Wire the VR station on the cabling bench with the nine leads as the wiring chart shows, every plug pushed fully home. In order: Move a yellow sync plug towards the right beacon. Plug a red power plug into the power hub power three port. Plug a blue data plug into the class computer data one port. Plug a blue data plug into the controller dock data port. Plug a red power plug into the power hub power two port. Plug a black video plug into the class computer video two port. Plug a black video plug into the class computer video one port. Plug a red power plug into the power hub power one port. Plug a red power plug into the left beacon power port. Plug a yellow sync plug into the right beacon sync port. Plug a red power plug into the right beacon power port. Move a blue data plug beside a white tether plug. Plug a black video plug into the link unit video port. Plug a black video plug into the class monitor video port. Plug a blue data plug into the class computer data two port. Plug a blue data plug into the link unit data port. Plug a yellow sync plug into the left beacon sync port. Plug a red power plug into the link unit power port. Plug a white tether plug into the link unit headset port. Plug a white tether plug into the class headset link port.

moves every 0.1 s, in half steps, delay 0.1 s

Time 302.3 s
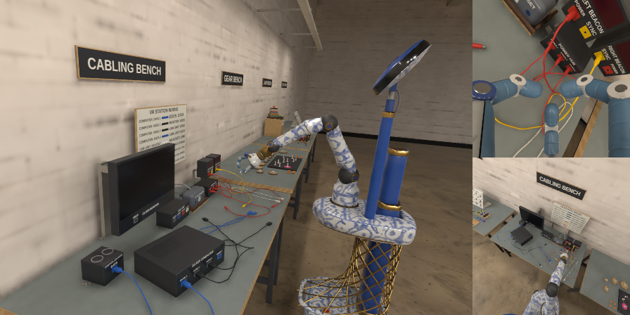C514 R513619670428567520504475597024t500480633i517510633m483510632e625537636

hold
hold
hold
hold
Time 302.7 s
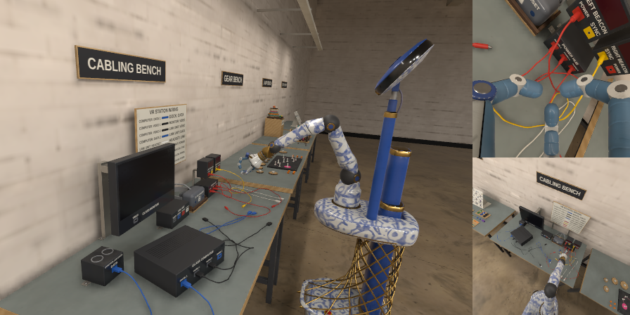C514 R514619669428567520504475597024t500480633i517510633m483510632e626537633

hold
hold
R517510501500490497500
R535522500500480494500
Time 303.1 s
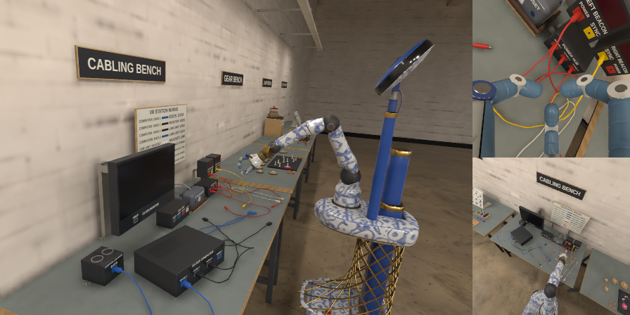C514 R515619668428567519503475597024t500480633i517510633m483511632e626537633

R548526503500472494500
R555528499502468493500e540484596
R561530499500464492500e541490584
R564534499502462490500
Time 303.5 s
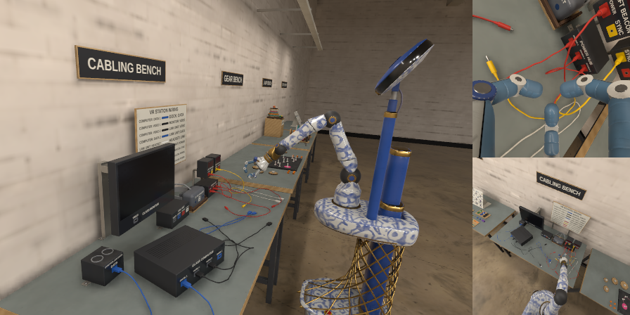C514 R526626668429570506482474595024t500480633i517510633m483510632e633533652

R564536502503462492500
R565536498502460493500
R565538498502460493500
R564540499503462492500
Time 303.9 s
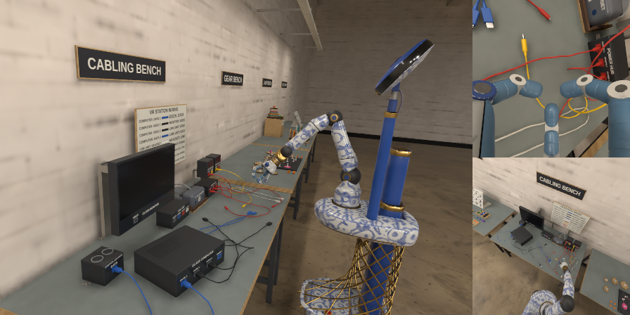C514 R540633668434574488454473585024t500480633i517510633m483510632e640532664

R564540499505462490500
R565538498505462490500
R565538498505462493500
R564538499505462493500
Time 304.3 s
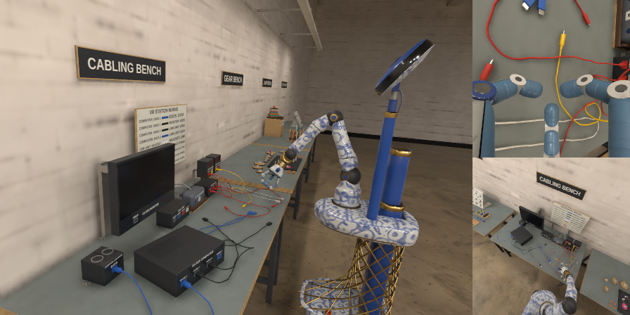C514 R554641667444578474431473567024t500480633i517510633m483510632e643533668

R564538499507462493500
R565540498507462493500
R554540497506464495500
R541540495506468495500
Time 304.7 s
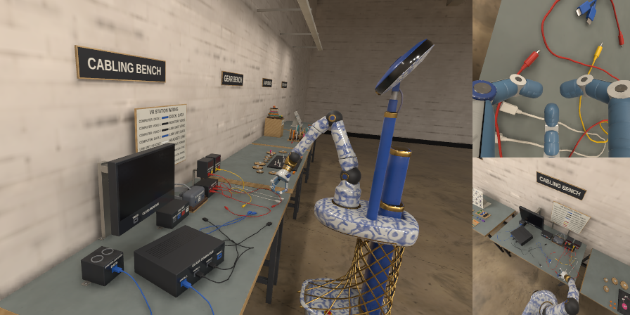C514 R568650667455582464414472544024t500480633i517510633m483510632e644534672

R523536496504478496500
R505530493503486497500
R496518496
R499506499
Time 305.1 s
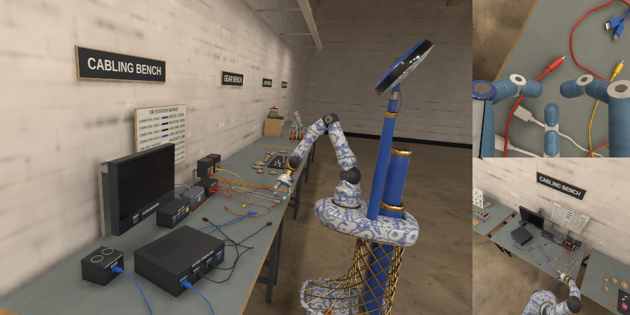C514 R572657665462584460408473529024t500480633i517510633m483510632e640537677

hold
hold
hold
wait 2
R500500497
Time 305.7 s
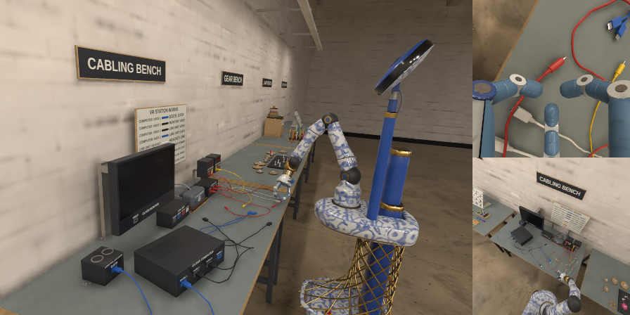C514 R572657665463584460408473529024t500480633i517510633m483510632e640537678

hold
hold
hold
R492510488
R483522478500502500500
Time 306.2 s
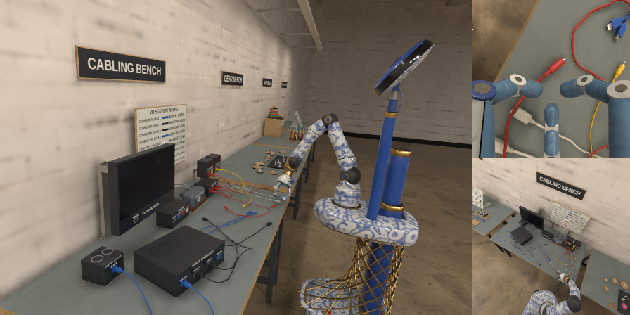C514 R571658665462584461408473529024t500480633i517510633m483510632e639538678

R479528473500504500500
R482530474
R490528482501502501500
R496524493
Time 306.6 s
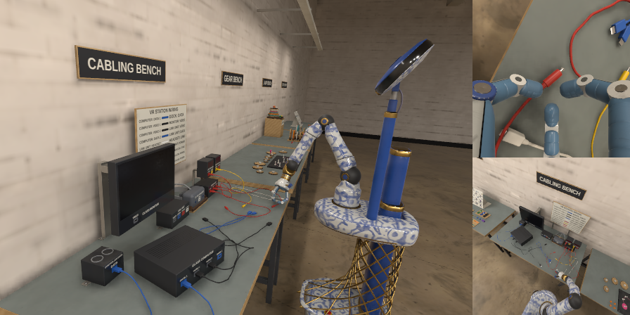C514 R568663660462584461409473531024t500480633i517510633m483510632e635541681

R500518500500502500500
R501516501
R501514501
R500512500
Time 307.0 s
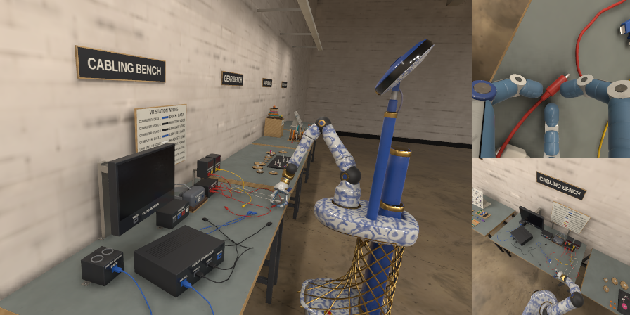C514 R567668659462584461409473532023t500481632i517510633m483510632e633545685

Rt500498501m499499501
Rt500497502m499498501
Rt500496502
Rm498497501
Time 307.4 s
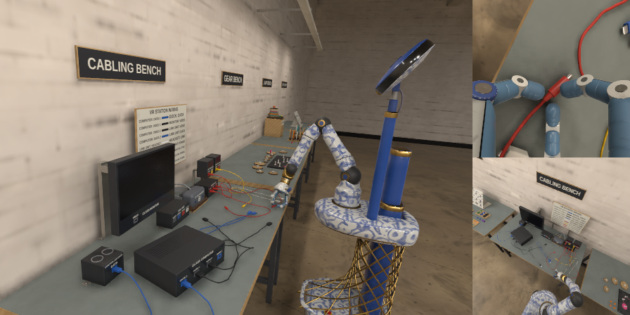C514 R568668659462584462409474532022t500483631i517510633m484511632e632545685

Rt500500502i497498500m500497501
R497506503t500503502i496497500m503496501
R497504503t500504502i495497500
R496502501t500504501i495497500m503496500
Rt500504500i495497500m504496500
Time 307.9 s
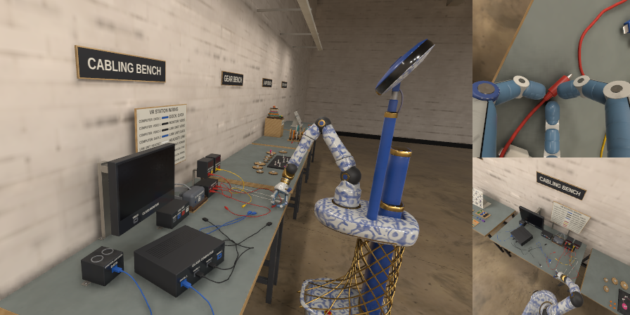C514 R568668659462584462409474532016t500485633i514508633m487509633e632545684

Rt500505500i499500500m504497500
Rt500505500i500501500m504497500
Rt500500499m505497500
Rt500501499i499499499m501499499
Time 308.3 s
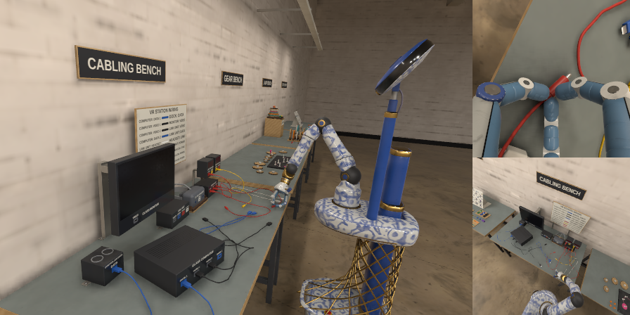C514 R567668659461584462409473532008t500489633i512507633m491506633e633545685

R499496501t500504498i495497498m504497497
R499488499t500505498i494497497m505497496
R499478499t500505497i495497497m505497496
R500472500i496498498
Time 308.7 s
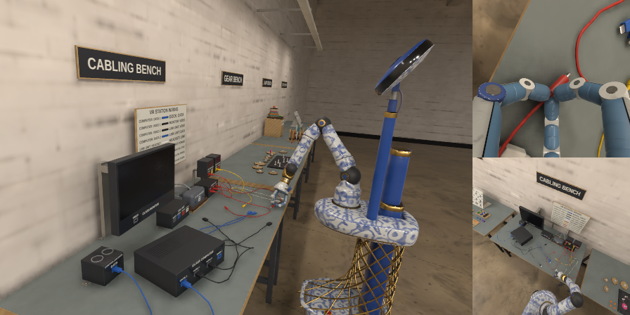C514 R567667659461584462409473532005t500490633i509506631m492506633e633544684

R500474500
R500478500m506496495
R500486500
hold
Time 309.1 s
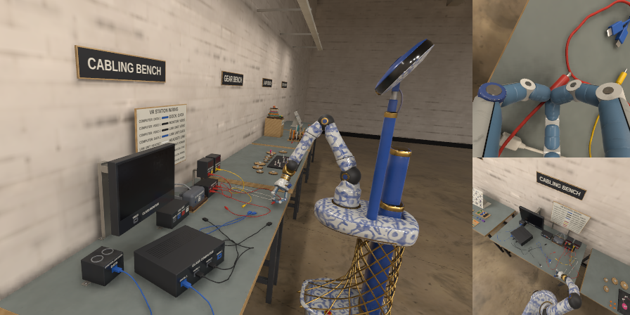C514 R567661659461584462409473532002t500491633i506504629m492506633e635540679

hold
R501472504500504500500t500506496i497498498m507494494
R498444510499510501500t500509494i494496496m511492491
R487432525499522501500i493496495m512492490
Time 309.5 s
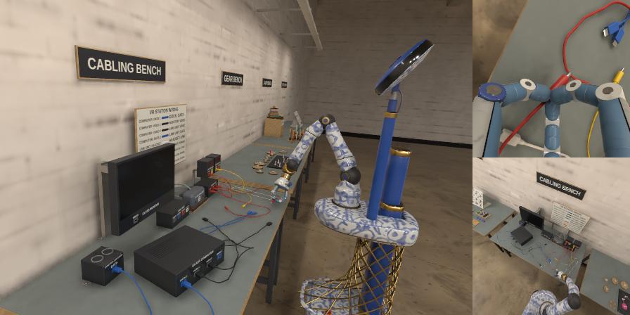C514 R567658659461584462410473533002t500491633i506504629m492506633e637538677

R469430546499532501500t500510494i493496495m512491490
R447440558497534503500t500510493i492495494m513490489
R430456563497534503500t500510493m514490488
R423466564497536503500t500511492i491494493m515489487
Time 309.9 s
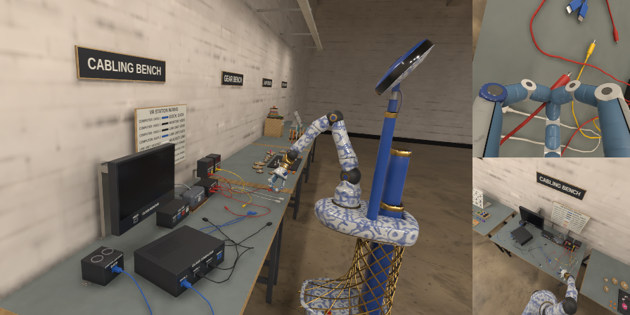C514 R560644668453583470419472552001t500492633i506504629m493507633e643533668

R419468562498536504500t500512491i490494492m515489486
R417470561501536504500i489493491m516488485
R416472562501538504500t500513490
R415474561500538506500i488493490m517488484
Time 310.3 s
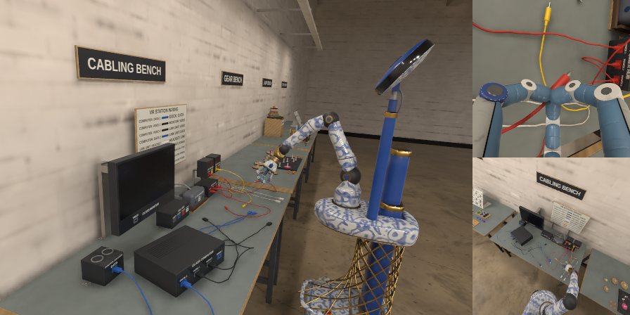C514 R542637682445582482436472572001t500492633i505503630m493507633e636535669

R413474559500536506500t500514489i487492489m518487483
R412474558501536504500m518487482
R411476553501536504500t500515489i486492488m519486482
R408478550501538504500t500516488i486491487m519486480
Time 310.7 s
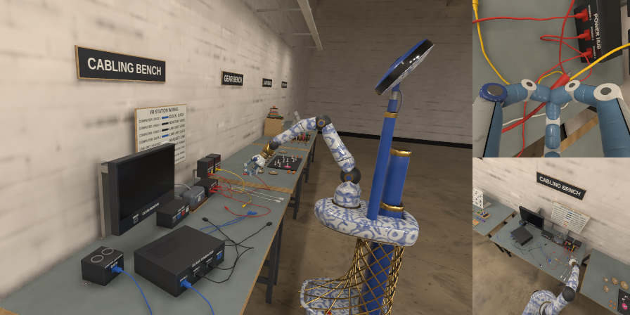C514 R523631696441580497458472587000t500492633i505503630m493507634e625541667

R407484549501536504500t500516487i485491486m520486479
R411492542504532504500t500517486i484490485m521485478
R423500534504528504500
R442506522503520503500i483490484m522484477
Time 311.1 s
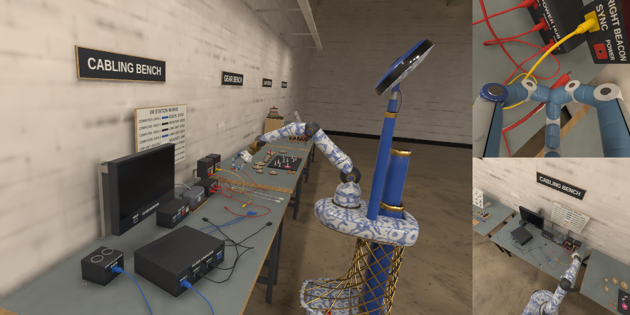C514 R503627706441579513483472594000t500492633i505503630m493507634e609552662

R461510513503510503500t500518485i483490483m522484476
R480508507i482489482m523484475
hold
Ri483490484m522484477
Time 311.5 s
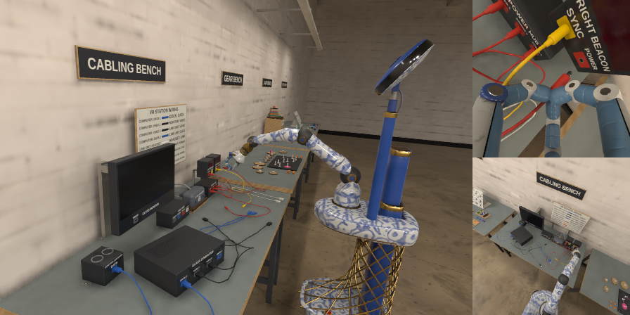C514 R494629710441579519492470595000t500492633i505503630m493507634e601561661

hold
R499500499499502501500
R491500502500504503500
R484502506500504503500
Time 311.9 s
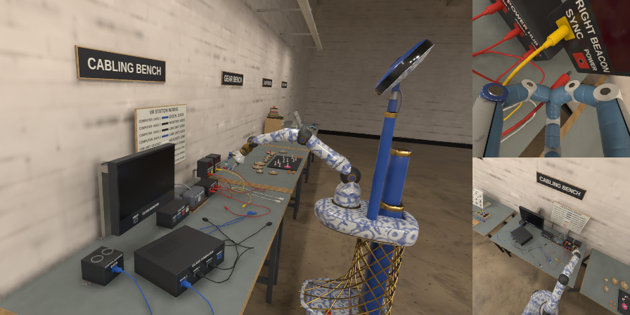C514 R494629710441578519493471595000t500492633i505504630m493507634e601561661

R483502505t500518485
R486500505499502501500
R493500504
hold
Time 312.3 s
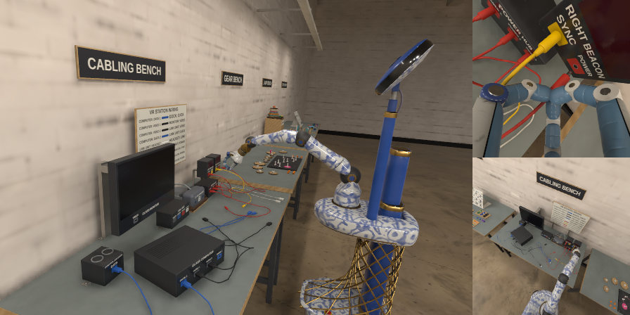C514 R490629711440578520495471596000t500492633i505504630m493507634e599564662

hold
hold
R494498500
R490498501499500499500
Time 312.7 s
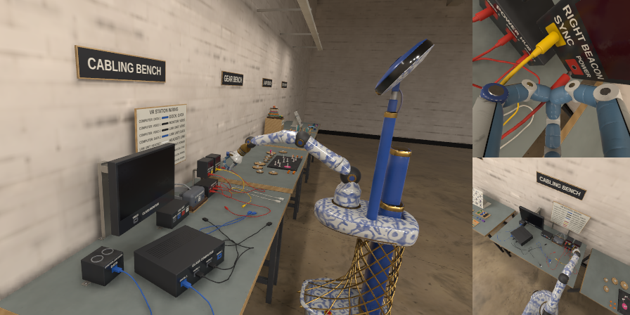C514 R490629711440577520495471596000t500492633i505504630m493507634e599565662

R489500502
R488500505m522484476
R491498505
R493500504
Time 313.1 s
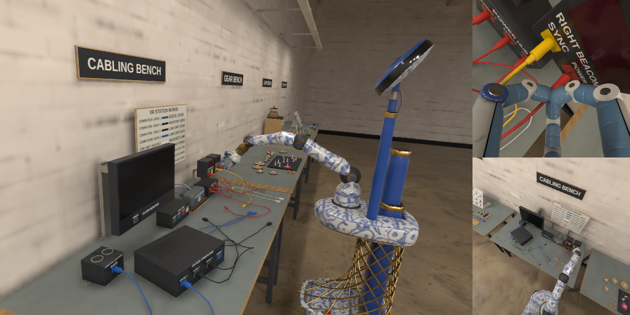C514 R487629712441578520495472596000t500492633i505504630m493507634e597568663

Rt500519484i482489482m523484474
R494500503t500521482i480488479m525482471
Rt500522479i478487475m527481467
R496498501t500523478i477486473m528481465
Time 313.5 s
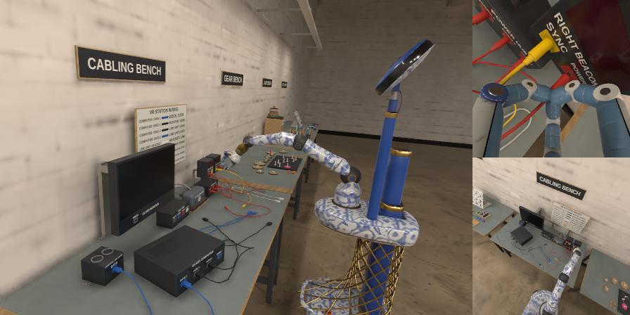C514 R487629712441578520495472596000t500492633i505504630m493507634e596570663

R496498501
R491498502
R487498504i477486474
R484500506
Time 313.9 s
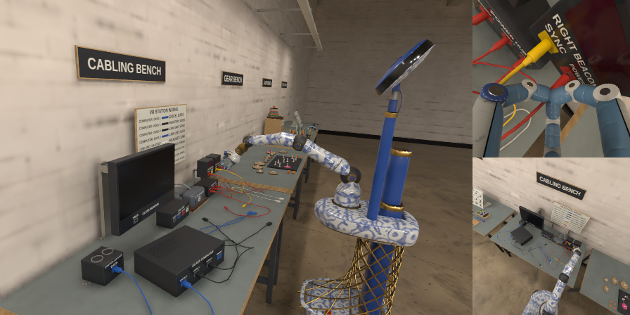C514 R487629712441578520495472596000t500492633i505504630m493507634e596570664

R481500506
hold
hold
hold
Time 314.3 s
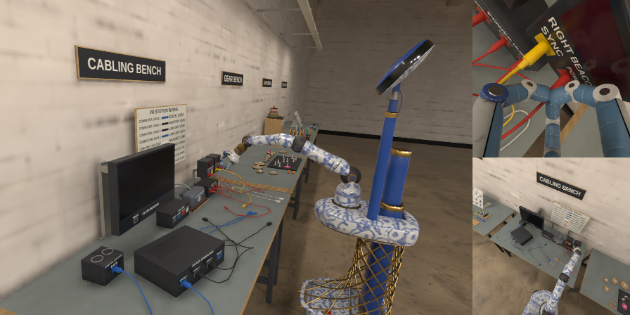C514 R485629712441578520495472596000t500492633i505503630m493507634e595573665

R496498501
R501498499
R503498497
hold
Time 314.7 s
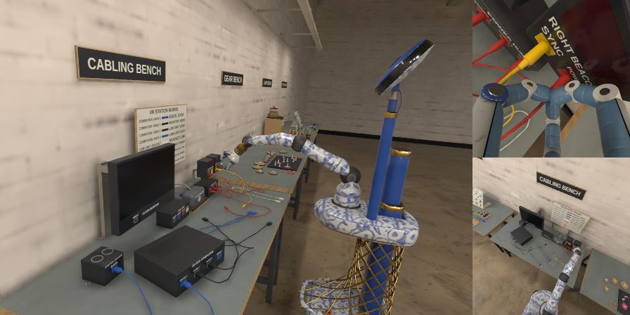C514 R486629712441578520495472596000t500492633i505504630m493507634e595571664

hold
R499498501
R496498501t500516485i484490483m521485476
Rt500501494i499499496m505494491
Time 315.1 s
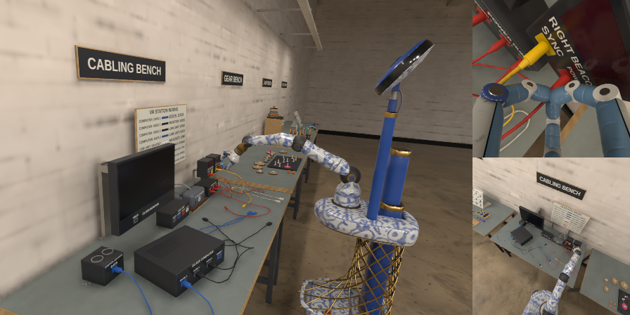C514 R486629712441578520495472596000t500492633i505504630m493507634e595571664

R500494500t500490499i511505502m492502498
R513478494t500488500i512507503m490504499
R530460489t500488502m489505501
R549452483t500495501m494503501
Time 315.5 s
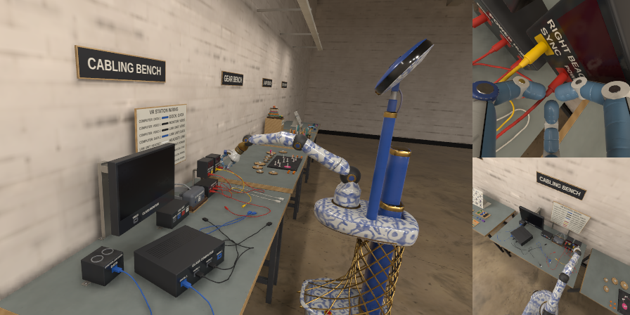C514 R488624711440578520495472596021t500480633i515509632m484509632e598566662

R562454479499500499500t500499500m498501500
R575470473t500501500
R584488471m501499500
R587498471t500501500
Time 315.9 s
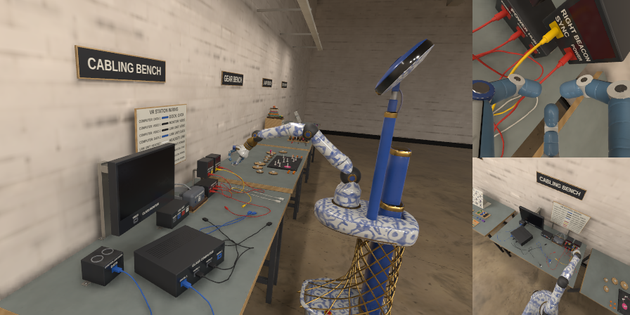C514 R504618706440577520495472596025t500479633i517510632m482510633e611548656

R587502471
R587502471
R585500472
R576500474
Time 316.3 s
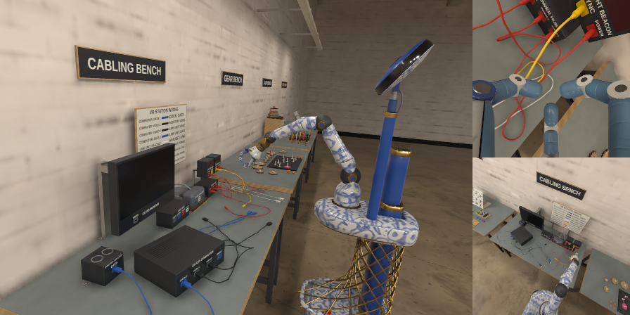C514 R521618701440577520495472596024t500480633i517510633m483510633e623539653

R565502477
R551502481
R535500488
R517500495
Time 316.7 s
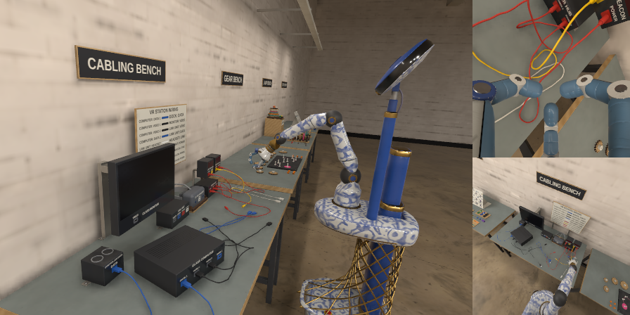C514 R535618696440578520495472596024t500480633i517510633m483510633e636531650

hold
hold
R500500500
hold
B505501500
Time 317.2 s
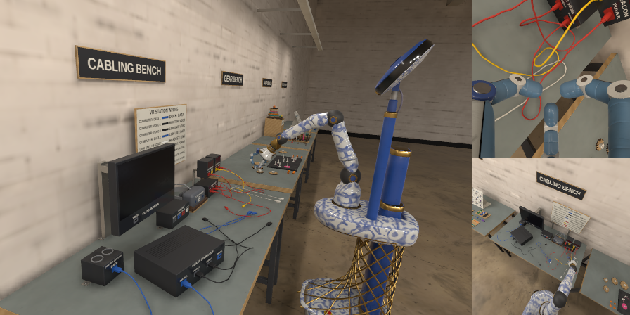C514 R535618696441578520495472596024t500480633i517510633m483510633e637531650

B514503500
B524505500
B531506499
B535507499
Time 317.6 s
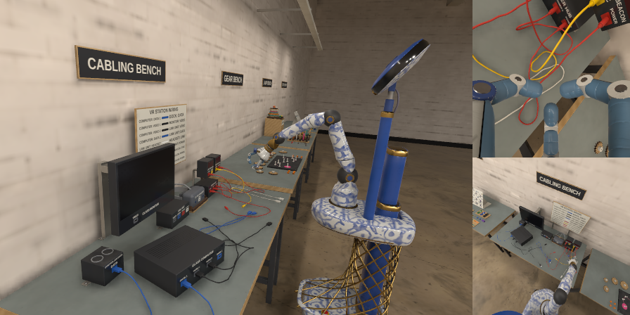C514 R529618696441578520495472596024t500480633i517510633m483510633e631531651

B535507500
B533506500
B528505499
B520504499
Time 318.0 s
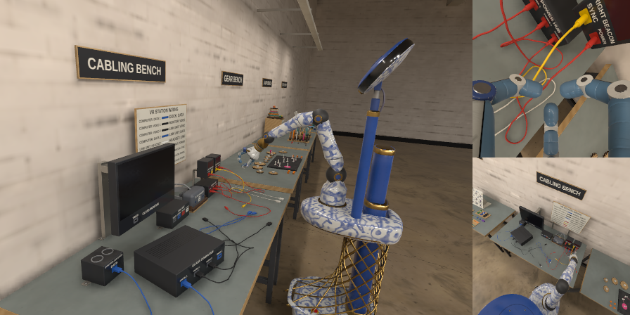C514 R514618699441578520495472596024t500480633i517510633m483510633e616531653

B510502500
hold
hold
hold
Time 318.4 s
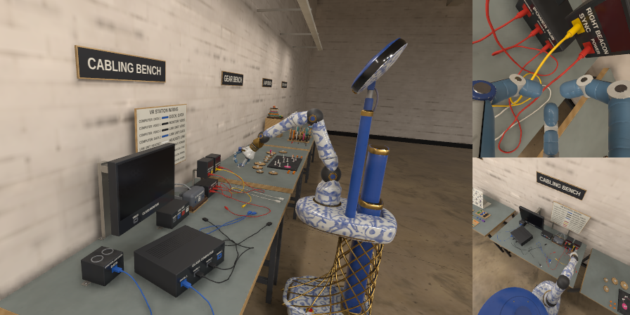C514 R509618700441578520495472596024t500480633i517510633m483510633e610531654

R500502494500490500500t500499500i501500500m499501500
R505504488500480500500t500497500i503501500m497502500
R507508483500472500500
R505510479500466500500i502501500
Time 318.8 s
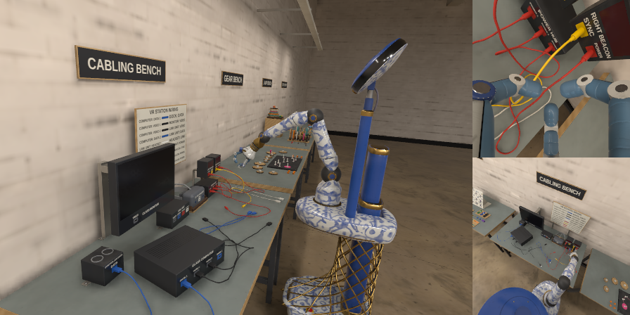C514 R509618698440578516488472595026t500479633i518510633m482510633e611531656

R504510478499462499500
R506508476499462499500
R506510476499462499500
R507510478500462500500
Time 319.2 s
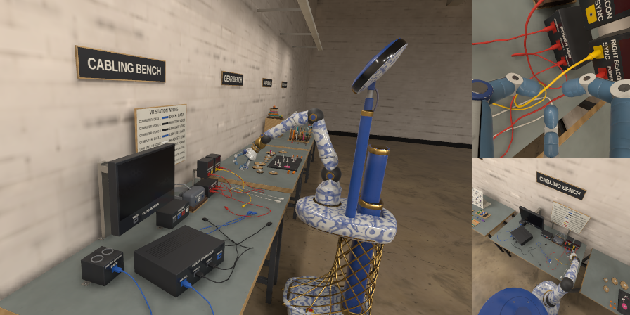C514 R510621693438579499463472589030t500477633i520511633m480512633e613531661

R505510479500462500500
R504510478500462497500
R504510478500462497500
R504510478500462500500
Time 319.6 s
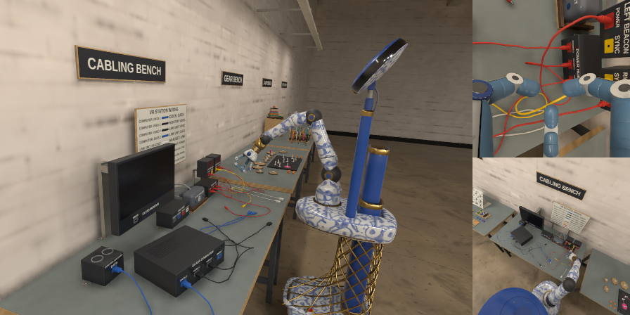C514 R512623687442579482439472574030t500477633i520511633m480512633e611533666

R506510476500462500500
R504510478499464499500
R504512478499464499500
R504510478500462500500
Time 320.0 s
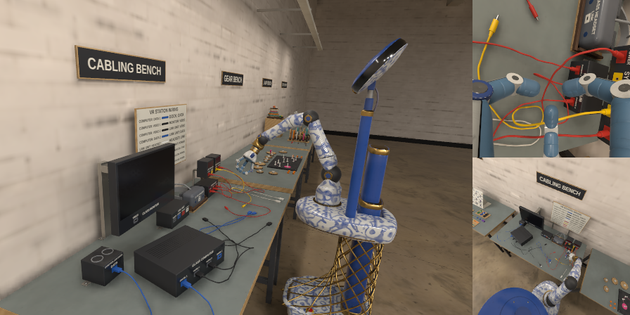C514 R513625682449580467421472554030t500477633i520511633m480512633e608535670

R504510478500462500500
R504510478501462499500
R504510478501462499500
R504510475500464500500
